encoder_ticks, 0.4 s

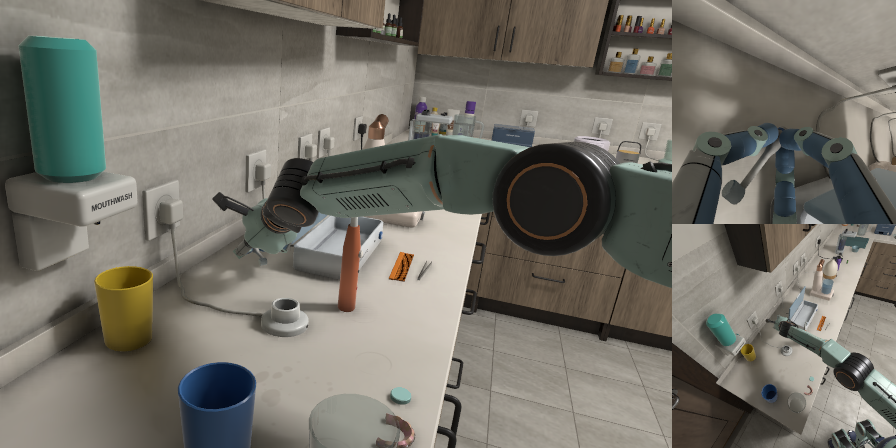R joints -24 70 30 -48 29 117, 818 289 892, 79 0 -61, 30 -87 40, 6, tips 0 -15 146, 3 2 145, -11 8 146. Torso joints 246. Camera 3 549 1240, 84 -44 -33, -44 -90 7
1775,2850,2393,1499,2376,3374,6,0,-15,146,3,2,145,-11,8,146,246

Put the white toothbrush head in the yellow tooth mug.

1774,2828,2403,1514,2385,3358,0,0,-12,145,3,2,144,-9,5,145,246
